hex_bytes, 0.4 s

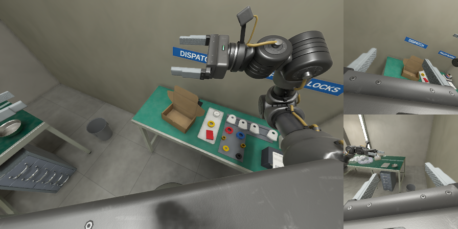R 23 171 327, -97 7 22, 21 -20 96, 110. L -475 266 245, 50 7 86, 86 -16 -49, 110. Base. Head -9 54. Camera 783, 0 81 59, 100 0 0

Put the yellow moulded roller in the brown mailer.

47C8F96C47C96468CF587800800800800800800000800800800800800
